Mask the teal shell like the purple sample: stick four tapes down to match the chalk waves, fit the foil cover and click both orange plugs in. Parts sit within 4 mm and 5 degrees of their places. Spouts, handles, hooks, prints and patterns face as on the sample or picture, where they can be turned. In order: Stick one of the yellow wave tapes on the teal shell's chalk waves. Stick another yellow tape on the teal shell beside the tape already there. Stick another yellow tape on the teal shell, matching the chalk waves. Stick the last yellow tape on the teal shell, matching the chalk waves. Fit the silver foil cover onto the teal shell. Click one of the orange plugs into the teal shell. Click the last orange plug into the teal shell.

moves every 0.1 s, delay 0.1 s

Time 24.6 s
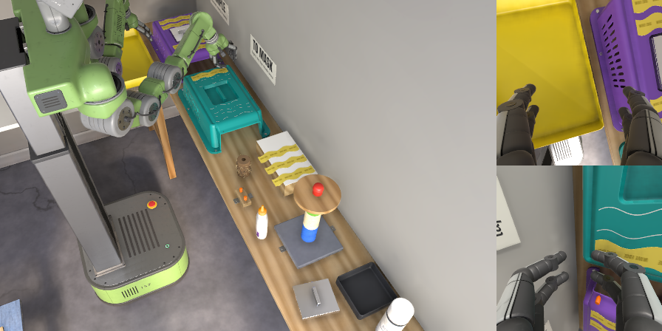C550 R482780640536588531419546464037t518473647i518526647m482526646r482475646e430733549 L375777676503596527599492515126t518574647i518426647m482426647r482574647e366758594

R492507495
R485501492
R478500489i500503501
R474500487
R472500486i500504501
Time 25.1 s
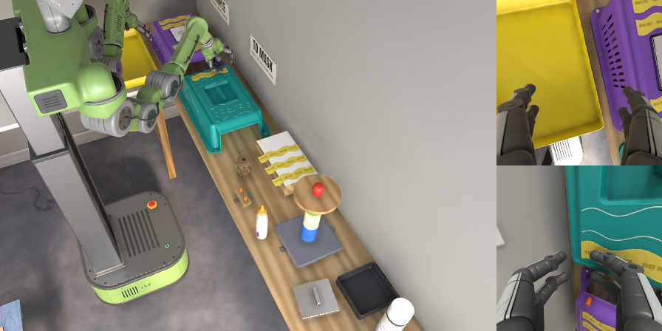C550 R475782637537588531419547464034t518473647i518524646m482526646r482475646e428740546 L375777676503596527599492515126t518574647i518426647m482426647r482574647e366758594

R472500486
R472500486i500505501
R472501486
R472501486i500505501
R472501486
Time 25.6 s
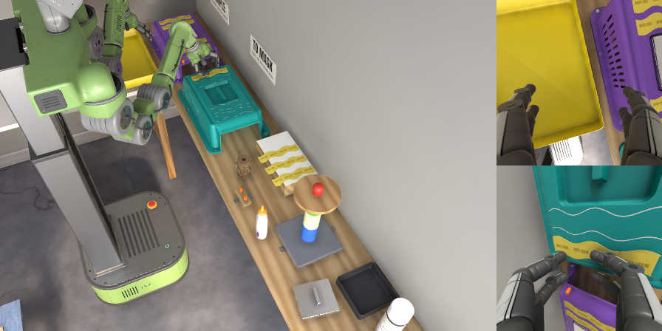C550 R461782631537587532419547464035t518473647i518524646m482526646r482475646e420749540 L375777676503596527599492515126t518574647i518426647m482426647r482574647e366758594

R471500486i500506501
R474501487
R478501490i500506502
R486501493i500507502
R493501496i500508502
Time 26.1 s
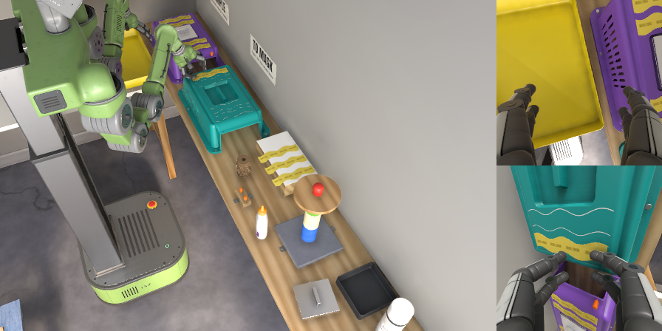C550 R448782625537587532419547464035t518473647i518524646m482526646r482475646e413754534 L375777676503596527599492515126t518574647i518426647m482426647r482574647e366758594

hold
Ri500508502
hold
R498495498t500495500i500515501m500506500r500494500
R496484497501500499500t500489500i500523500m500511500r500488500
R500476490t500485500i500528499m500516500r500484500
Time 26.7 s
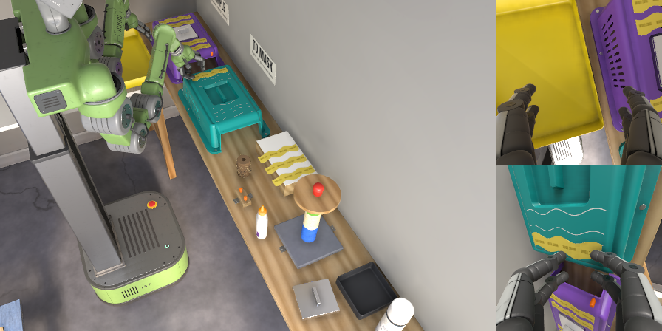C550 R447782625537588531419546464039t518472647i518528647m482527647r482473646e412754534 L375777676503596527599492515126t518574647i518426647m482426647r482574647e366758594

R509476478500500500500t500483500i500517499m500518500r500482500
R520485466t500487500i500506500m500514500r500486500
R528494458499501502500i500499500
R531500454498501503500
R532501453498500503500
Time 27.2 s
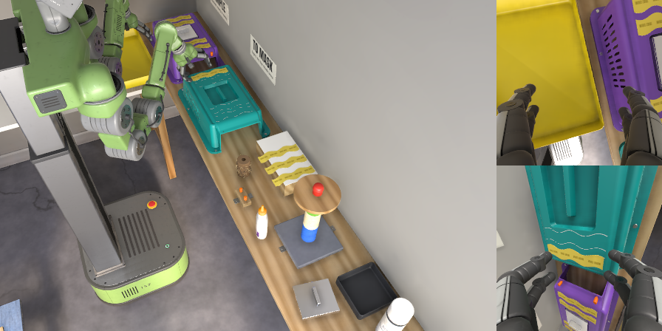C550 R455773610536588531418546465085t518451647i518551647m482549647r482451647e416756524 L375777676503596527599492515126t518574647i518426647m482426647r482574647e366758594

R532501453498500503500i500499500r500499500
R532501453498500503500
R532501453498500503500
R532502452498500503500
R532502452498501502500
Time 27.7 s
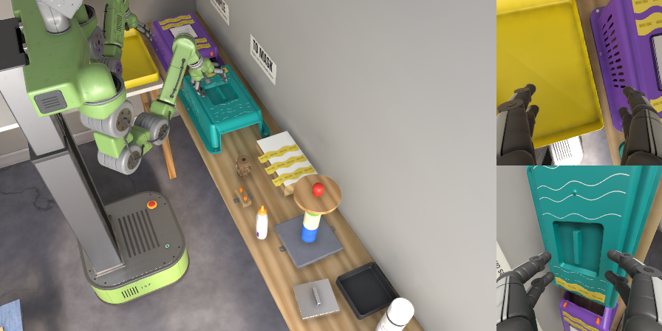C550 R469774588531590530417541463084t518450647i518550647m482549647r482450647e420760512 L375777676503596527599492515126t518574647i518426647m482426647r482574647e366758594

R532502453498501502500
R532501453498500503500
R532501454498500503500
R532501454498500503500
R531502453498500502500
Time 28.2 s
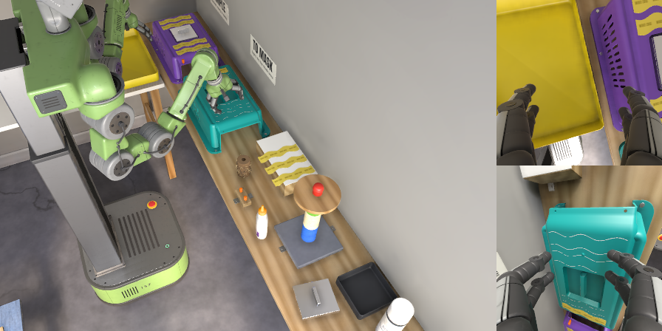C550 R487775562526593527414535462084t518450647i518550647m482549647r482450647e426760499 L375777676503596527599492515126t518574647i518426647m482426647r482574647e366758594

R531503453498501502500
R532503454498501502500
R532504455498500503500
R532505455498500503500
R532505456
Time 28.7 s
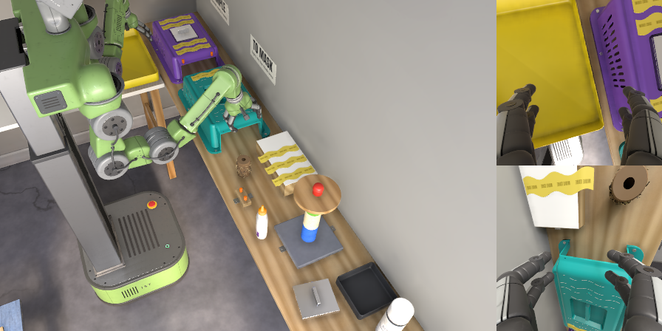C550 R501777540522594525413530462084t518450647i518550647m482549647r482450647e431758492 L375777676503596527599492515126t518574647i518426647m482426647r482574647e366758594

R530505458499501502500
R526504464499500502500
R520503472499500501500
R512502483499500500500
Re501491498
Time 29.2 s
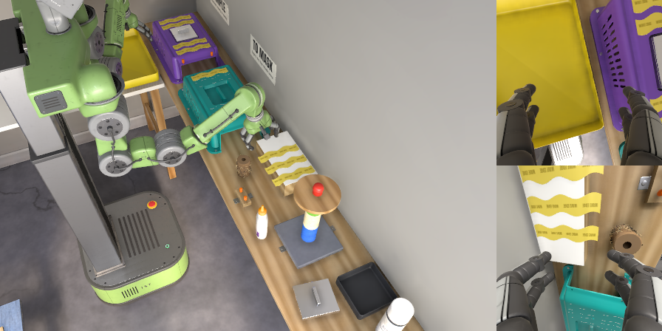C550 R516779520518595524412526461084t518450647i518550647m482549647r482450647e439755487 L375777676503596527599492515126t518574647i518426647m482426647r482574647e366758594

R500500498
hold
hold
Re500495500
hold
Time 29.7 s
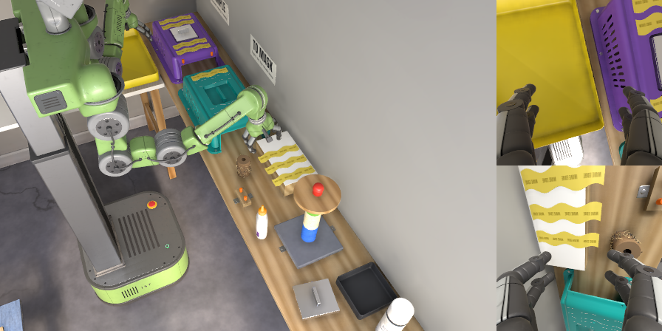C550 R517780519518596523412526461084t518450647i518550647m482549647r482450647e439754486 L375777676503596527599492515126t518574647i518426647m482426647r482574647e366758594

hold
R499499499
R500505500
R501516501
R502526503
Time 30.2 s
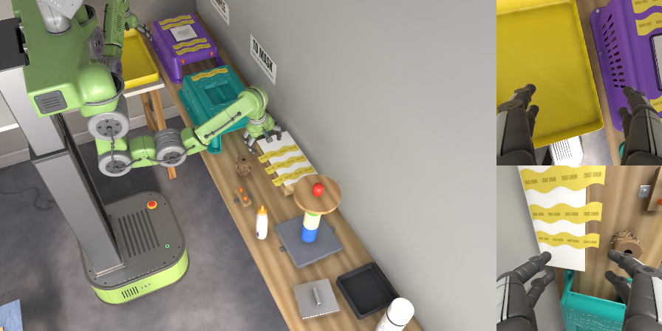C550 R517781519518596523412526461084t518450647i518550647m482549647r482450647e439754486 L375777676503596527599492515126t518574647i518426647m482426647r482574647e366758594

R503529503
R503528503
R504524503
R505520503
R507514503
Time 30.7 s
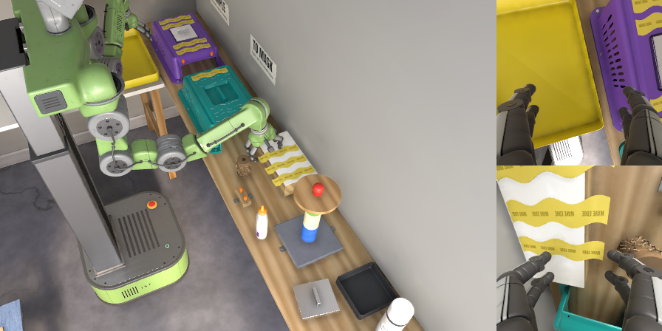C550 R519795521518596523412526461084t518450647i518550647m482549647r482450647e438761487 L375777676503596527599492515126t518574647i518426647m482426647r482574647e366758594

R506509502
hold
hold
hold
hold
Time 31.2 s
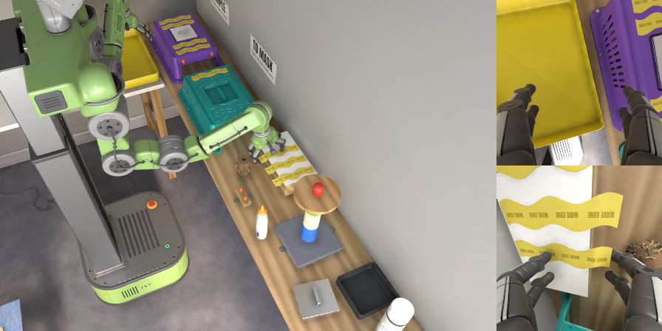C550 R521799522518596523412526461084t518450647i518550647m482549647r482450647e439763487 L375777676503596527599492515126t518574647i518426647m482426647r482574647e366758594

R498499499t500505500i500495500m500495500r500505500
R497498499
R496498498i500495500m500495500r500505500
R497498498t500502500i500495500m500495500r500505500
R497498498i500495500m500495500r500505500
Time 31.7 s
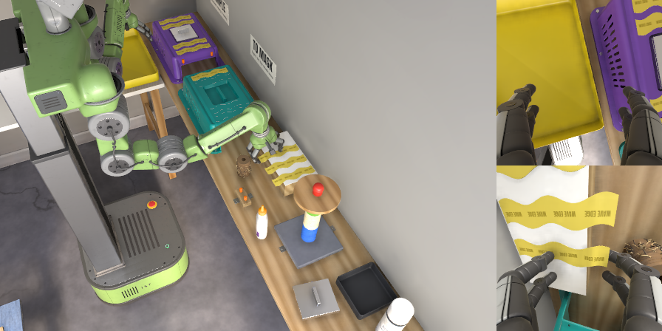C550 R520798521518596523412526461074t518455647i518545647m482545647r482455647e439763487 L375777676503596527599492515126t518574647i518426647m482426647r482574647e366758594

R497498498t500502500i500495500m500495500r500505500
R497498498t500504500i500495500m500495500r500505500
R497498498t500505500i500495500m500495500r500505500
R497498498t500505500i500495500m500495500r500505500
R497498498t500505500i500495500m500495500r500505500
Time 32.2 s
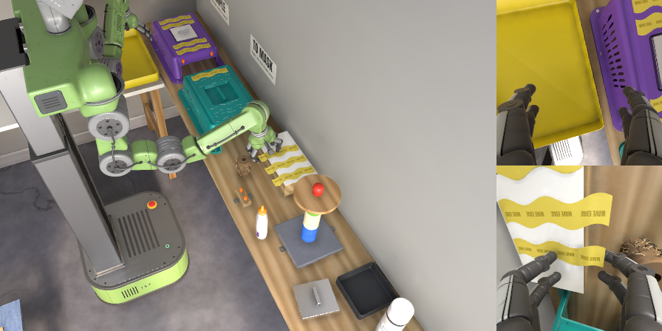C550 R519797521518596523412526461062t518460647i518538647m482537647r482463647e438763486 L375777676503596527599492515126t518574647i518426647m482426647r482574647e366758594

R497498498t500505500i500495500m500495500r500505500
R497499498t500505500i500495500m500495500r500505500
R497499498t500505500i500495500m500495500r500505500
Rt500505500i500495500m500495500r500505500
R498498498t500505500i500495500m500495500r500505500
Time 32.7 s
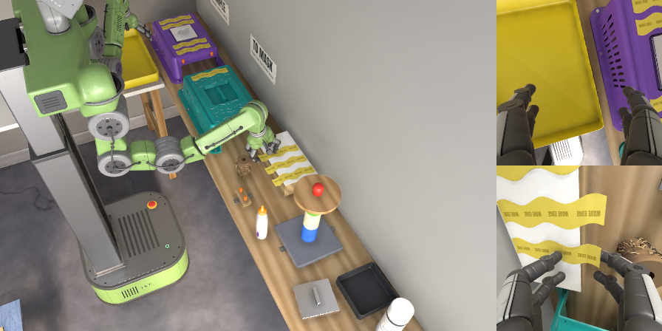C550 R518797520518596523412526461047t518468647i518531647m482530647r482470647e436763486 L375777676503596527599492515126t518574647i518426647m482426647r482574647e366758594

R498498498t500505500i500495500m500495500r500505500
R497498498t500505500i500495500m500495500r500505500
Rt500505500i500495500m500495500r500505500
R498499499t500505500i500495500m500495500r500505500
R497499499t500505500i500495500m500495500r500505500
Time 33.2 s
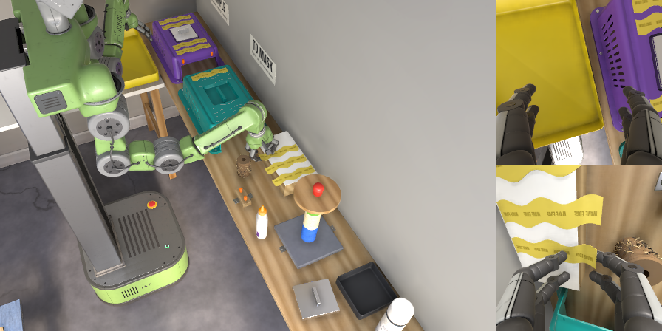C550 R517796520518596523412526461032t518476647i518524647m482523647r482477647e436763486 L375777676503596527599492515126t518574647i518426647m482426647r482574647e366758594

R497499498t500505500i500495500m500495500r500505500
R498499498t500505500i500495500m500495500r500505500
R498499498t500505500i500495500m500495500r500505500
Rt500505500i500495500m500495500r500505500
R498499499t500505500i500495500m500495500r500505500
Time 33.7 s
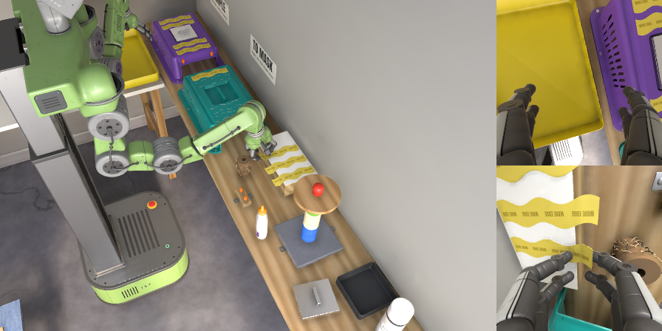C550 R516796519518596523412526461016t518484647i518516647m482515647r482484647e435763486 L375777676503596527599492515126t518574647i518426647m482426647r482574647e366758594

Rt500505500i500495500m500495500r500505500
R498499499t500505500i500495500m500495500r500506500
Rt500505500i500495500m500494500r500506500
R499499498t500505500i500495500m500494500r500506500
Rt500505500i500495500
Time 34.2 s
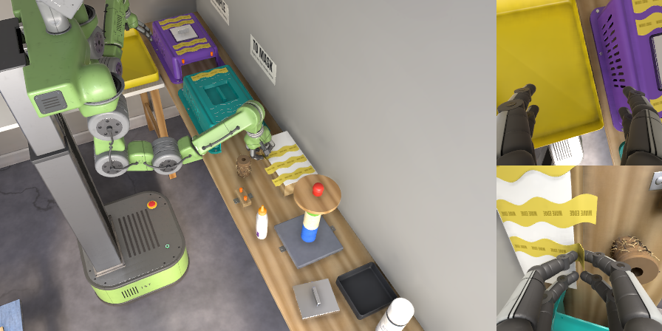C550 R515796519518596523412526461001t518492647i518509647m482508647r482492647e434763485 L375777676503596527599492515126t518574647i518426647m482426647r482574647e366758594

Rt500507497i500490496m500489495r500511495
Rt500519489i500472483m500472482r500528482
Rt500529479i500459468m500459467r500541467
Rt500532477i500457463m500457463r500543463
R499500499500501501500m500457464r500543464
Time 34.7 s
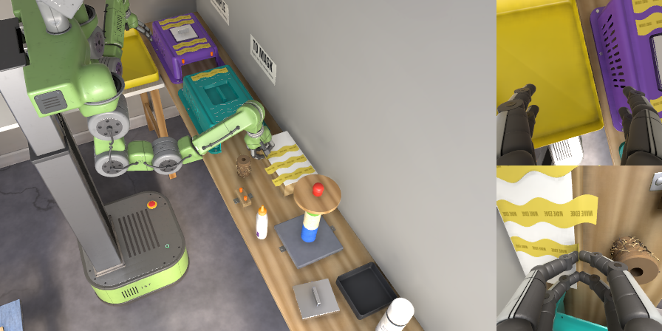C550 R516796519518596523412526461000t518495646i518505646m482505646r482495646e434763485 L375777676503596527599492515126t518574647i518426647m482426647r482574647e366758594

Ri500458465
hold
R498499499500500500500
R500490499501500498500
R504480501502500496500
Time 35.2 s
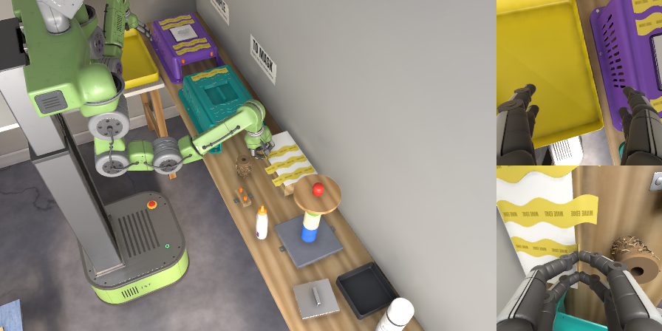C550 R516795519518596523412526461000t518496645i518505645m482504646r482496646e435763485 L375777676503596527599492515126t518574647i518426647m482426647r482574647e366758594

R508473503503500494500
R512470505504500493500
R516467507504500491500
R519462508504501490500
R521466509505501490500 L498499499
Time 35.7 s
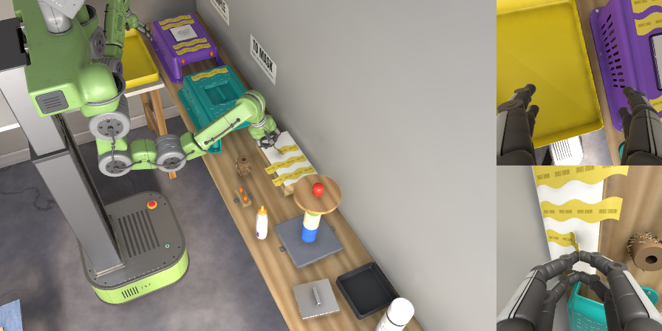C550 R524779523531590529416541464000t518496645i518505646m482504646r482496646e439760486 L375776676503596527599492515126t518574647i518426647m482426647r482574647e366758594

R523469510505500489500
R523470509505500489500
R521473509505500489500e508494503 Le500501500
R517471508505500490500
R510471508503500493500
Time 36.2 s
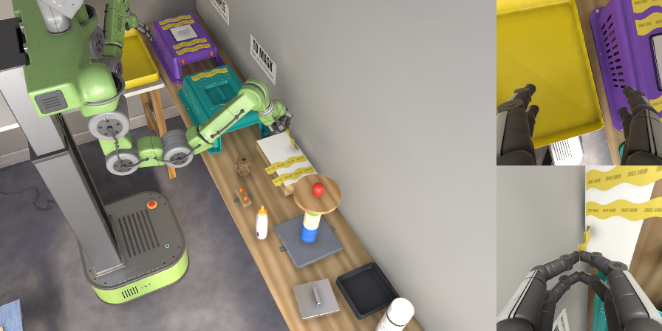C550 R535766527546582535424557467000t518496645i518505646m482504646r482495646e443757488 L375776676503596527599492515126t518574647i518426647m482426647r482574647e366758594

R501470510
R492470516
R485472524500500501500
R480474531499500502500
R476479538499500503500
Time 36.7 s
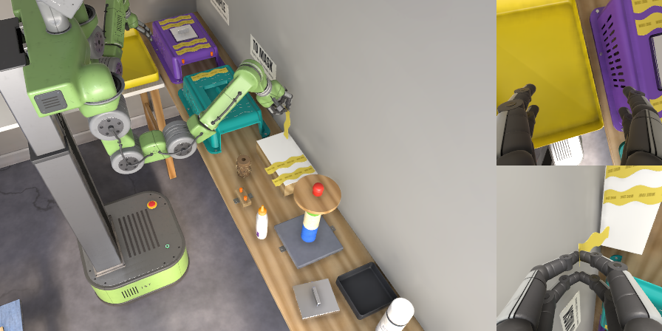C550 R533751536549579536426560468000t518496645i518505646m482504646r482495646e446751492 L375777676503596527599492515126t518574647i518426647m482426647r482574647e366758594

R475484543499500503500
R474491547499500503500
R474496549
R474499550
R474500550500500501500
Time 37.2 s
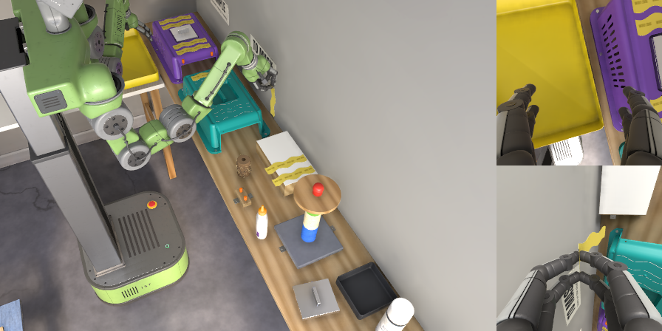C550 R520745561545582535424556467000t518496645i518505646m482504646r482495646e444745504 L375777676503596527599492515126t518574647i518426647m482426647r482574647e366758594

R473500550500499502500
R473500550500499502500
R474500550500500501500
R474500549499500501500
R473499550
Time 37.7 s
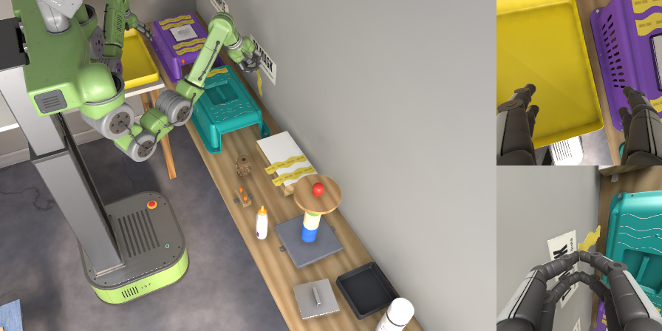C550 R507746588543584534422553466000t518496645i518505646m482504646r482495646e441741519 L375777676503596527599492515126t518574647i518426647m482426647r482574647e366758594

R473499550500500501500
R474500550
R474500549500500501500
R474500549500500502500
R475501547
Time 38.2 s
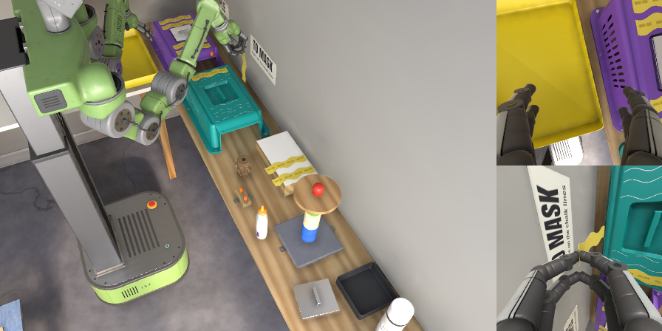C550 R493746618541586532421550466000t518496645i518505646m482504646r482495646e435731538 L375777676503596527599492515126t518574647i518426647m482426647r482574647e366758594

R478508536501499501500
R481516521
R480520504
R477518492
R473516486
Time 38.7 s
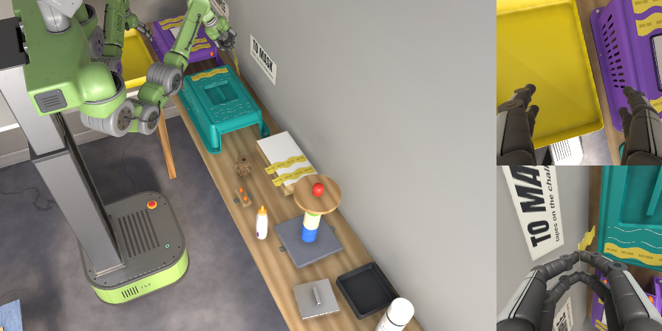C550 R483753628540586532421550465000t518496645i518505646m482504646r482495646e431730543 L375777676503596527599492515126t518574647i518426647m482426647r482574647e366758594

R472513485
R473511486
R476508488
R480505490
R484502492
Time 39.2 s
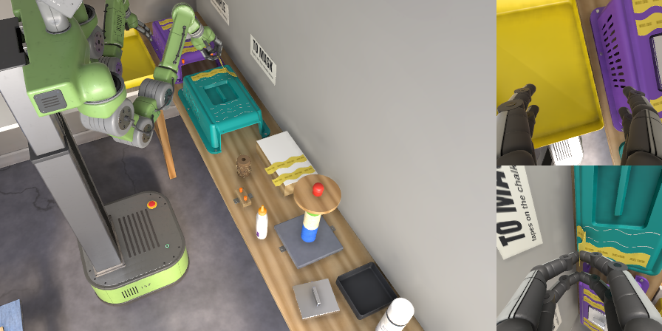C550 R469759622540586533421550465000t518496645i518505646m482504646r482496646e423742537 L375777676503596527599492515126t518574647i518426647m482426647r482574647e366758594

R487502493
R490502494
R493506495
R495507497
R497506498
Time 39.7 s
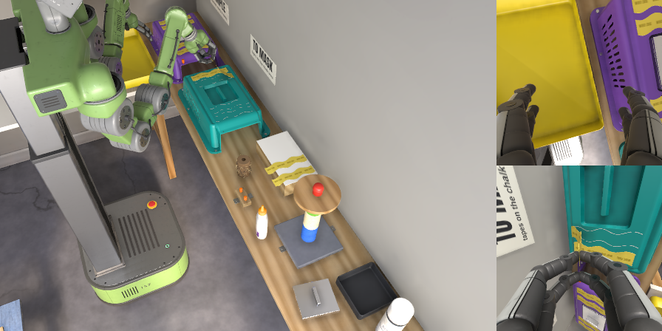C550 R464761619540586533421550465000t518496645i518505646m482504646r482495646e420745535 L375777676503596527599492515126t518574647i518426647m482426647r482574647e366758594

hold
hold
hold
R499503498499500502500
R498507498498500504500
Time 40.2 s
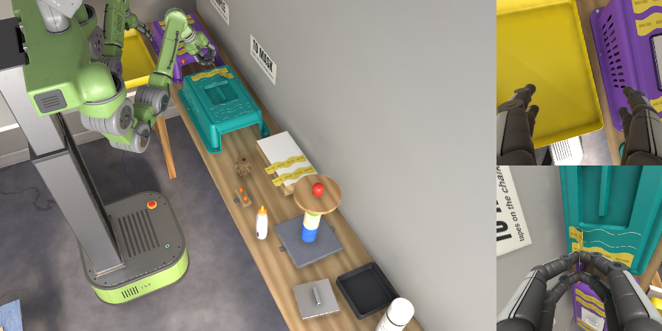C550 R464763619539586533421550465000t518496645i518505646m482504646r482495646e419746534 L375777676503596527599492515126t518574647i518426647m482426647r482574647e366758594

R496513497497500506500
R493516496497500508500
R491519494496500510500
R489519494494500513500
R487519493493500515500
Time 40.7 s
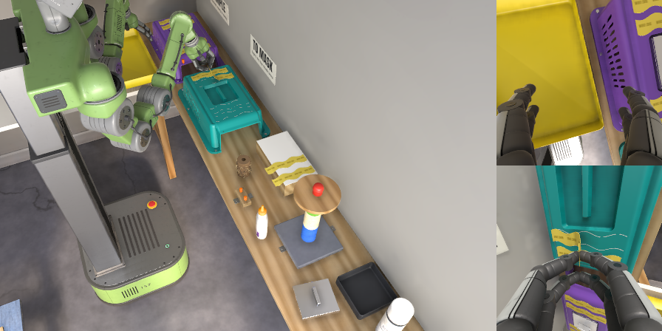C550 R460771618527592527414536463000t518496645i518505646m482504646r482495646e421746534 L375777676503596527599492515126t518574647i518426647m482426647r482574647e366758594

R486518493493500516500
R488516493493500517500
R492511495493500516500
R494508496494500512500
R495506497496500509500
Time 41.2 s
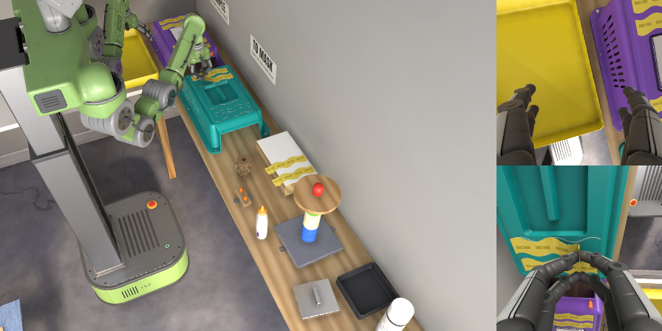C550 R454780615500599515408506460000t518496645i518505646m482504646r482495646e426743537 L375777676503596527599492515126t518574647i518426647m482426647r482574647e366758594

R496504497497500507500
R497504498497500507500
R500504499498500506500
R501506499498500506500
R501507499498500505500
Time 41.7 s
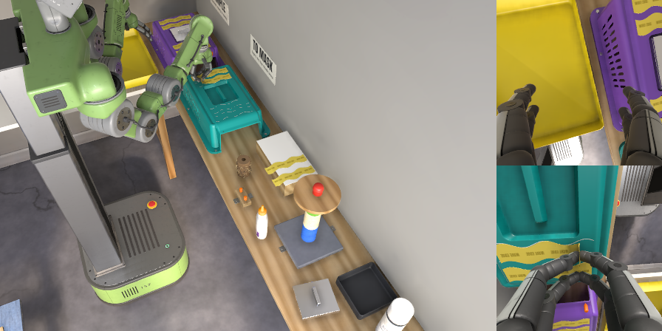C550 R452782615487599510409492460000t518496645i518506646m482504646r482495646e430739540 L375777676503596527599492515126t518574647i518426647m482426647r482574647e366758594

R502508499498500505500
R502507499t501529480i500457464
hold
hold
R500500499501500498500t500527481i500455463
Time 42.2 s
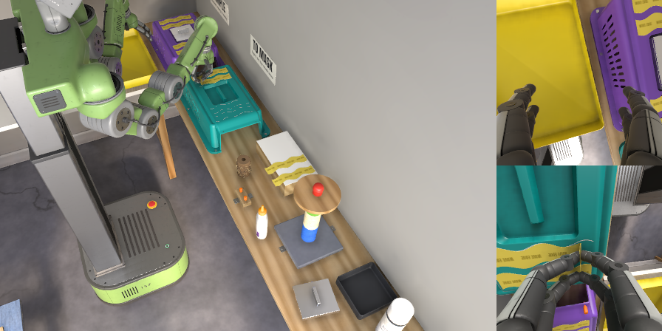C550 R452784615482598507409486461000t518498644i518507646m482504646r482495646e432737541 L375777676503596527599492515126t518574647i518426647m482426647r482574647e366758594

R500495499502500496500
R501491499504500492500
R502489500505500489500
R503486501507500485500
R504484501508500483500
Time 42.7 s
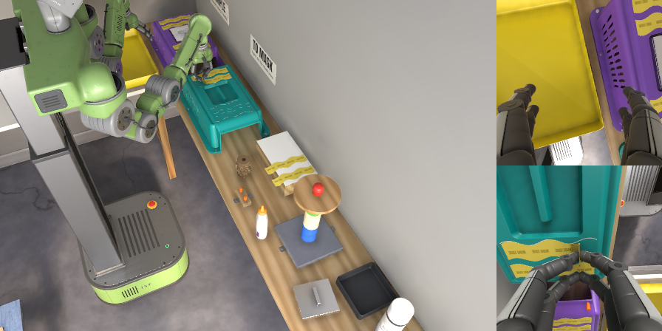C550 R454780615494599512408500460000t518496645i518506645m482504646r482495646e429740539 L375777676503596527599493515126t518574647i518426647m482426647r482574647e366758594

R506482502508500483500
R508480503508500483500
R512477505507500485500
R515475506506500487500
R519475507505500488500
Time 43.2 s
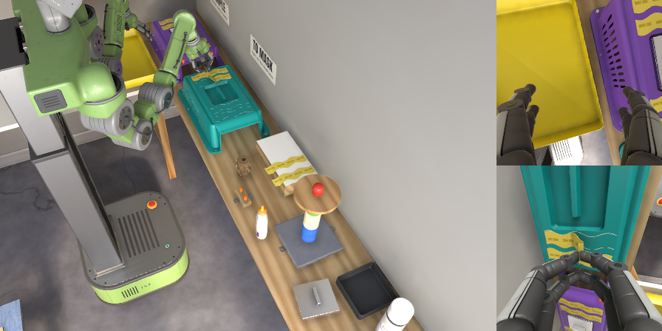C550 R460769618525593526413533463000t518496645i518506646m482504646r482495646e422744536 L375777676503596527599492515126t518574647i518426647m482426647r482574647e366758594

R519475508505500489500
R519474508505500491500
R520475508504500492500
R521474508503500494500
R521477508
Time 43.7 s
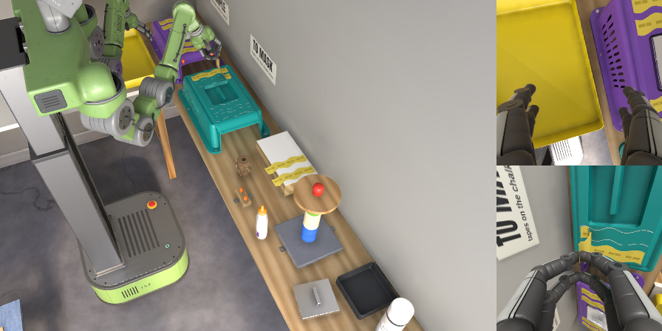C550 R470758623538587532419548465000t518496645i518506646m482504646r482495646e424741538 L375777676503596527599492515126t518574647i518426647m482426647r482574647e366758594

R522476509501500498500
R522479508
R522484508
R520490508
R516502505
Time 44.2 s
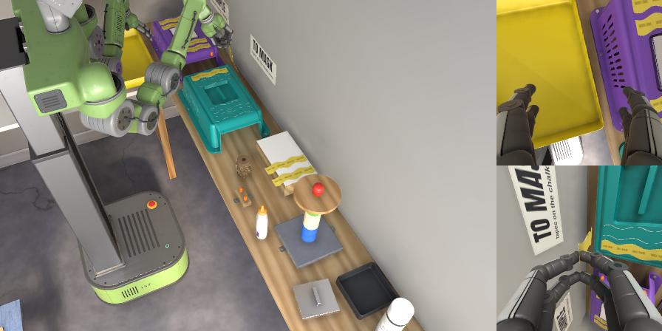C550 R482748628540586532420550465000t518496645i518506645m482504646r482495646e430730543 L375777676503596527599492515126t518574647i518426647m482426647r482574647e366758594

R508512501
R493518495
R480517490
R472516486
R471513486
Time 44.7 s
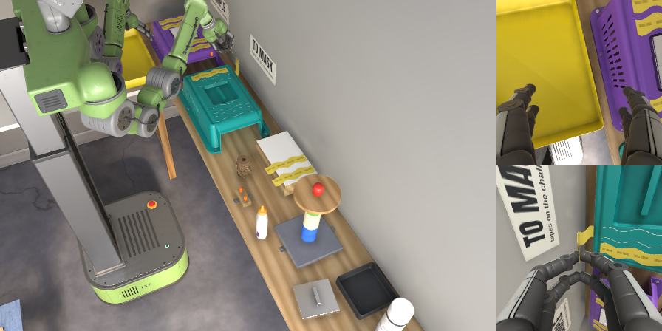C550 R480755627540586533421550466000t518496645i518506645m482504646r482495646e430734543 L375777676503596527599492515126t518574647i518426647m482426647r482574647e366758594

R473511487
R476508488
R480505490
R484503492
R487502493
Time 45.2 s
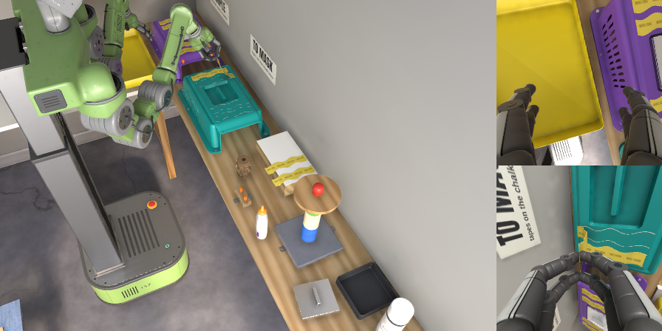C550 R468759621540586533421550466000t518496645i518506645m482504646r482495646e422744537 L375777676503596527599492515126t518574647i518426647m482426647r482574647e366758594

R489502494
R492505495
R495508496
R498505498
hold
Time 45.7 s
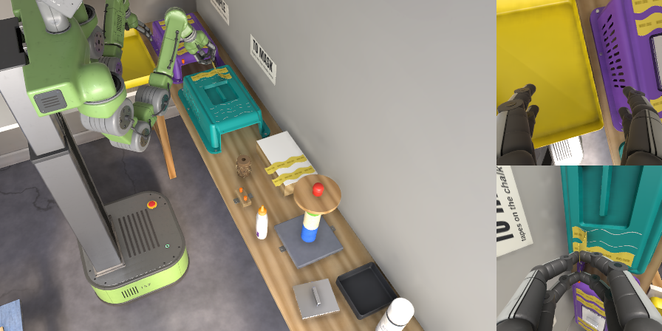C550 R464762619540586533421550466000t518496645i518506645m482504646r482495646e420747535 L375777676503596527599492515126t518574647i518426647m482426647r482574647e366758594

hold
hold
R507492502
R516485506
R521480509
